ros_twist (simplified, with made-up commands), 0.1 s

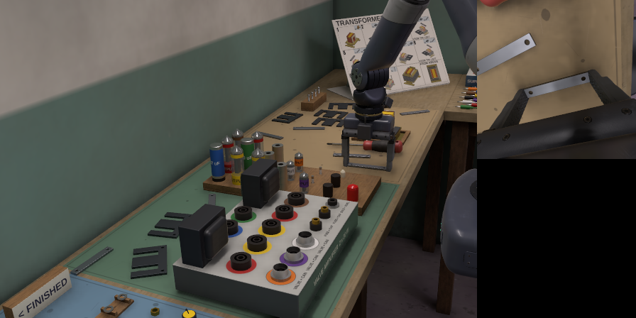R 394 -262 812, 0 0 -100, -100 -2 0, 95. Base. Camera 91 951 1329, 45 -82 -37, -89 -46 -7

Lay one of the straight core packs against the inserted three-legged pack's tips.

twist: {linear: {x: 0.003, y: -0.023, z: 0.126}, angular: {x: 0.00, y: 0.02, z: 0.22}}
gripper: {position: 0.086}
cmd_vel: {linear: {x: 0.000, y: 0.000}, angular: {z: 0.00}}
